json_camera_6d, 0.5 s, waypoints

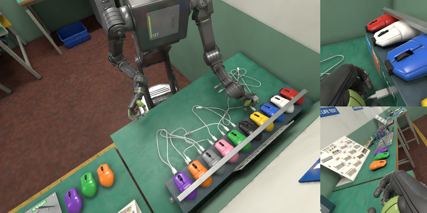R -100 65 828, 50 86 -10, -86 48 -20, 10, tips 17 29 107, 18 65 108, 6 43 74, -10 40 66, -22 39 59. L 529 11 909, 35 75 56, -79 56 -24, 13, tips 17 -27 106, 17 -67 108, 7 -44 74, -10 -41 66, -21 -39 59. Base. Camera 855, -5 -48 -87
{"right": {"position": [-0.100, 0.065, 0.828], "rotation": [0.122, -0.189, -0.974, -0.856, 0.477, -0.199], "gripper": 0.010, "thumb": [0.017, 0.029, 0.107], "index": [0.018, 0.065, 0.108], "middle": [0.006, 0.043, 0.074], "ring": [-0.010, 0.040, 0.066], "little": [-0.022, 0.039, 0.059]}, "left": {"position": [0.529, 0.011, 0.909], "rotation": [0.499, 0.361, -0.788, -0.792, 0.560, -0.244], "gripper": 0.013, "thumb": [0.017, -0.027, 0.106], "index": [0.017, -0.067, 0.108], "middle": [0.007, -0.044, 0.074], "ring": [-0.010, -0.041, 0.066], "little": [-0.021, -0.039, 0.059]}, "base": [0.000, 0.000, 0.000]}

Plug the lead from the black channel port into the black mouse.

{"right": {"position": [-0.100, 0.065, 0.828], "rotation": [0.122, -0.188, -0.974, -0.856, 0.476, -0.199], "gripper": 0.010, "thumb": [0.017, 0.029, 0.106], "index": [0.018, 0.064, 0.108], "middle": [0.006, 0.043, 0.074], "ring": [-0.010, 0.040, 0.066], "little": [-0.021, 0.039, 0.059]}, "left": {"position": [0.527, 0.010, 0.906], "rotation": [0.500, 0.360, -0.788, -0.791, 0.561, -0.245], "gripper": 0.005, "thumb": [0.017, -0.032, 0.106], "index": [0.018, -0.060, 0.108], "middle": [0.007, -0.044, 0.073], "ring": [-0.010, -0.040, 0.066], "little": [-0.021, -0.039, 0.060]}, "base": [0.000, 0.000, 0.000]}
